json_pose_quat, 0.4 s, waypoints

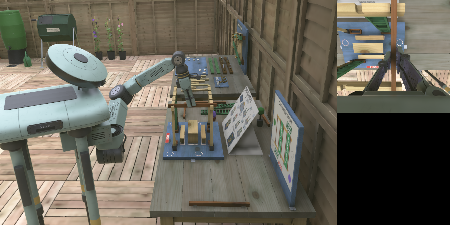R 706 166 302, 22 -10 -97, -43 -90 0, 12. Base. Camera 10 -1353 962, 32 86 -39, 93 -37 -4
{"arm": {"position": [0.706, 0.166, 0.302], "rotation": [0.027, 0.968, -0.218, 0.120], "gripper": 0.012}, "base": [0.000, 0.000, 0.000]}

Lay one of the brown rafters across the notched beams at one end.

{"arm": {"position": [0.706, 0.167, 0.299], "gripper": 0.000}}
